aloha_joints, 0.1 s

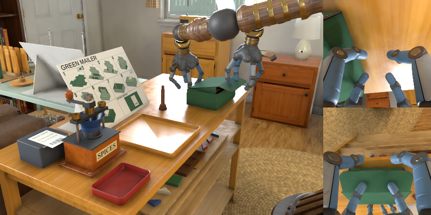R joints 34 72 -100 125 61 -93 50, 520 -32 121, 13 -1 -99, 74 66 10, 89, tips 0 -55 179, 56 0 179, 0 54 179, -54 -1 178. L joints 15 73 -92 62 87 -69 -98, 801 -47 62, -2 -28 -96, 81 57 -18, 70, tips 0 45 178, 45 0 178, 0 -45 179, -44 0 178. Torso joints 350. Base. Camera 165 1340 537, 46 -81 -37, -87 -50 0
[0.260, 1.271, -1.605, 1.087, 1.524, -1.204, -1.711, 0.36, 0.000, 0.045, 0.178, 0.045, 0.000, 0.178, 0.000, -0.045, 0.179, -0.044, 0.000, 0.178, 0.596, 1.252, -1.752, 2.178, 1.070, -1.619, 0.877, 0.46, 0.000, -0.055, 0.179, 0.056, 0.000, 0.179, 0.000, 0.054, 0.179, -0.054, -0.001, 0.178, 0.350, 0.000, 0.000, 0.000]

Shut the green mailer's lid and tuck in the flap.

[0.259, 1.270, -1.606, 1.085, 1.524, -1.203, -1.713, 0.36, 0.000, 0.045, 0.178, 0.045, 0.000, 0.179, 0.000, -0.045, 0.179, -0.044, 0.000, 0.178, 0.596, 1.253, -1.773, 2.147, 1.054, -1.588, 0.858, 0.46, 0.000, -0.055, 0.179, 0.055, 0.000, 0.179, 0.000, 0.054, 0.179, -0.055, 0.000, 0.178, 0.351, 0.000, 0.000, 0.000]
